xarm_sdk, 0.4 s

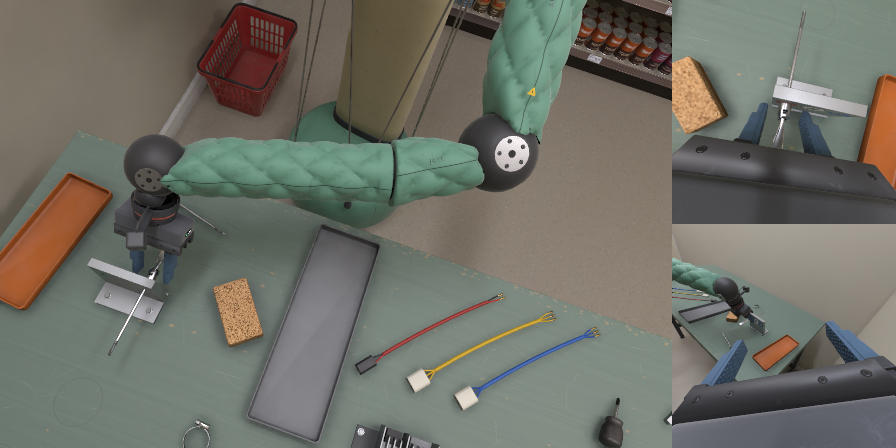R 699 -455 360, 69 68 -23, 71 -58 40, 110. L 884 -38 79, 49 9 -86, 18 -98 0, 44. Camera 993 280 847, -41 -11 -91, -48 87 11
right.set_servo_cartesian([698.6, -455.1, 360.4, 120.1, -62.5, 107.5])
right.set_gripper_position(850)
left.set_servo_cartesian([884.0, -37.6, 79.1, -179.9, -30.2, 10.1])
left.set_gripper_position(343)

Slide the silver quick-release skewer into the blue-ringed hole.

right.set_servo_cartesian([698.1, -455.2, 360.8, 120.0, -62.4, 107.7])
left.set_servo_cartesian([884.3, -36.7, 76.2, -180.0, -30.1, 10.1])
